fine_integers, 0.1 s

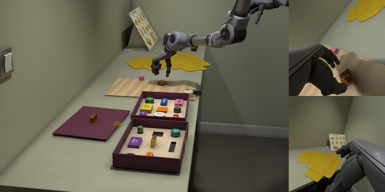R 432 -227 334, 38 42 -82, 92 -14 36, 96, tips 15 -12 123, 26 105 124, 5 106 125, -16 106 122, -40 102 103. L 544 293 71, 0 0 -100, -96 -28 0, 50, tips 15 -14 124, 23 -80 126, 5 -80 126, -11 -40 66, -27 -38 60. Base. Camera -1093 1560 676, 77 -54 -33, -58 -82 0
43157,-22727,33360,-21459,-20347,-9160,9600,1501,-1206,12306,2592,10543,12444,500,10633,12532,-1610,10619,12174,-3972,10202,10318,54383,29265,7091,25096,-18838,1,5036,1512,-1430,12447,2343,-7951,12554,500,-7979,12566,-1132,-4031,6610,-2707,-3777,5960,0,0,0

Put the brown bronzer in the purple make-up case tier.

43134,-22704,33352,-21445,-20340,-9158,9600,1499,-1201,12307,2591,10539,12445,500,10631,12533,-1610,10615,12175,-3972,10200,10319,54421,29186,6033,25124,-18817,55,5071,1519,-1406,12446,2360,-7968,12556,500,-7984,12562,-1155,-4033,6535,-2714,-3776,5909,-8,7,0
